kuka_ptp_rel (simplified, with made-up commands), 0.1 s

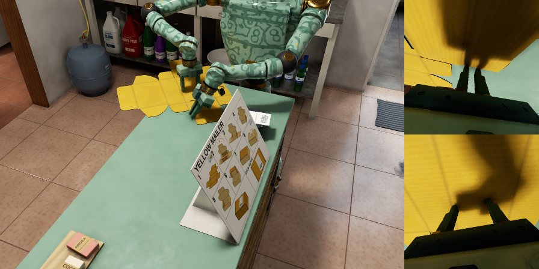R joints 72 58 -91 124 93 -91 48, 374 -228 16, 5 5 -100, -74 68 0, 64. L joints 68 -5 -77 60 70 -69 33, 559 -137 17, 32 -39 -86, 76 64 0, 14. Torso joints 344. Base. Camera 1687 355 950, -71 -28 -65, -38 93 1

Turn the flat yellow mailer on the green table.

R: PTP_REL {A1 -0.02, A2 -0.12, A3 0.05, A4 -0.04, A5 0.19, A6 -0.08, A7 -2.85}
L: PTP_REL {A1 -0.50, A2 2.05, A3 -0.22, A4 4.04, A5 -0.95, A6 -2.42, A7 5.33}
L: GRIP(14.0)
